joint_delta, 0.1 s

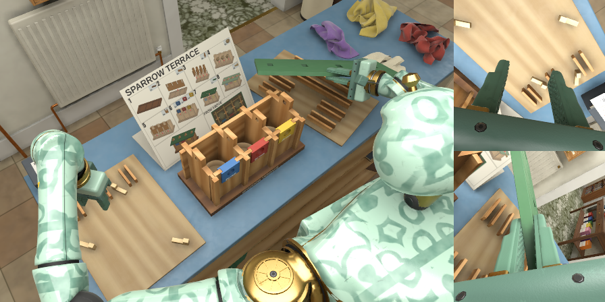R joints 15 67 -19 131 -163 47 -37, 498 -275 258, 88 31 -36, 44 -26 86, 12. L joints 76 73 -58 95 136 -134 -151, 426 468 264, 0 0 -100, 65 76 0, 44. Torso joints 425. Base. Camera -27 368 1005, 48 -27 -83, -48 -88 0

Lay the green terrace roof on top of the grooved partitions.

R412391589535482513349488 L498502501501498502498500 B500500500
